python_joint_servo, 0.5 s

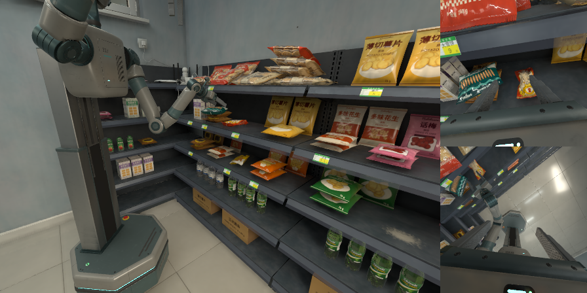R joints 141 6 -93 79 140 -101 77, 438 59 1559, 0 0 -100, 0 -100 0, 128. L joints 20 -7 1 122 -49 -89 23, 625 390 1129, 55 69 -47, 77 -64 -4, 88. Torso joints 880. Camera 728 -966 1249, -7 95 -30, 100 7 1
right.servo_j([2.466, 0.110, -1.621, 1.386, 2.445, -1.768, 1.343])
right.gripper.move(0.128)
left.servo_j([0.350, -0.114, 0.011, 2.137, -0.852, -1.549, 0.408])
left.gripper.move(0.088)
torso.move(0.880)

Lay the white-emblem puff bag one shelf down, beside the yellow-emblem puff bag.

left.servo_j([0.484, -0.132, -0.055, 2.380, -1.100, -1.765, 0.145])
